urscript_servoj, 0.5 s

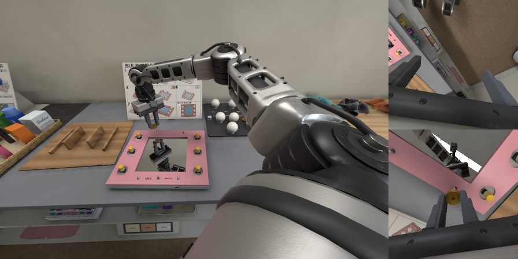R joints 103 40 -113 73 -76 79 -149, 540 -279 80, 0 0 -100, 3 100 0, 24. L joints 146 47 -96 104 138 -114 65, 293 200 396, 0 0 -100, 0 100 0, 110. Torso joints 343. Base. Head -48 39. Camera 98 -63 427, 52 -57 -63, -74 -68 0
servoj([1.7933, 0.7040, -1.9808, 1.2758, -1.3292, 1.3764, -2.5965]) # right
rq_move(199) # right
servoj([2.5562, 0.8262, -1.6750, 1.8122, 2.4078, -1.9833, 1.1342]) # left
rq_move(0) # left
set_torso([0.343])
set_base([0.000, 0.000, 0.0000])
set_head([-0.8295, 0.6876])

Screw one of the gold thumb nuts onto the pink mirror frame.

servoj([1.7834, 0.6970, -1.9857, 1.2716, -1.3285, 1.3593, -2.6623]) # right
rq_move(255) # right
set_base([0.000, 0.000, 0.0002])
